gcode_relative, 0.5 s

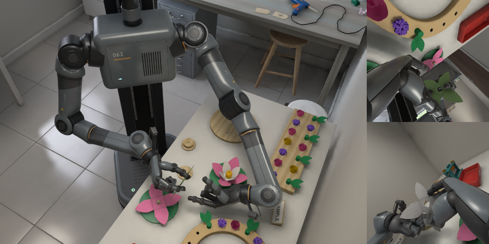R 554 77 137, 51 85 -15, 86 -50 11, 23, tips 17 20 123, 26 74 125, 6 44 72, -13 40 64. L 578 124 124, -47 -82 33, 9 33 94, 68, tips 16 12 122, 29 -101 125, 6 -44 75, -13 -40 66. Base. Camera 1092 -35 1069, -64 13 -75, 20 98 0

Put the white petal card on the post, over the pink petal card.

T1 G91 G1 X-0.9 Y-11.6 Z-8.2 A-9.2 B3.7 C2.6 S22.0
T2 G91 G1 X-18.7 Y5.2 Z-3.1 A4.2 B-10.8 C-1.8 S68.6
